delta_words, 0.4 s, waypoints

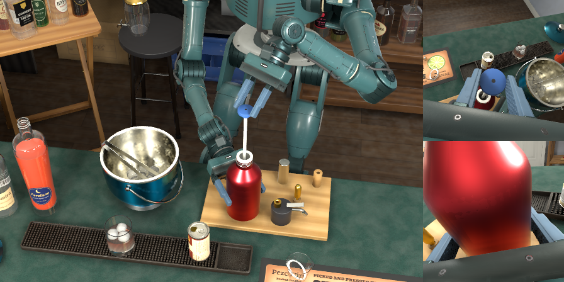R 73 1383 1217, 42 26 -87, -90 0 -44, 90. L 70 1090 1228, -48 67 -56, -77 0 64, 37. Base. Camera 1467, -1 70 72, 100 1 0

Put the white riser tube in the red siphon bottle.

R tipaway 0 close 6 L down 91 near 1 close 6
